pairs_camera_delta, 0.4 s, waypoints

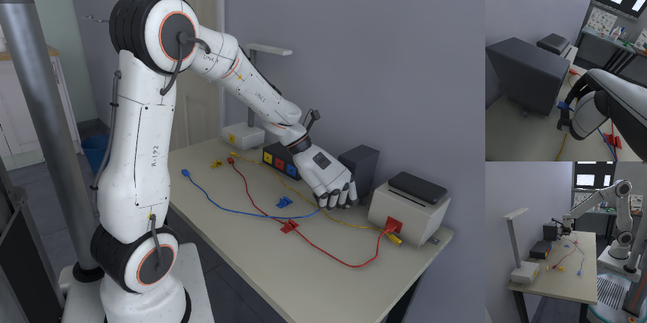R 254 117 856, 22 75 62, 64 37 -67, 3, tips 25 49 154, 25 83 157, 9 64 89, -14 61 80, -31 60 72. Base. Camera 530, 2 -88 -48

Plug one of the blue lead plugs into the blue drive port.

position x=+4 y=-1 z=+3 rotation rx=+0.1 ry=+0.1 rz=-0.2 grip=-3 thumb thumb_x=+1 thumb_y=+9 thumb_z=-3 index index_x=+2 index_y=-9 index_z=-4 middle middle_x=+0 middle_y=+0 middle_z=+0 ring ring_x=+0 ring_y=+0 ring_z=+0 little little_x=+0 little_y=+0 little_z=-1 | base forward=+0 left=+0 turn_left=+0.0
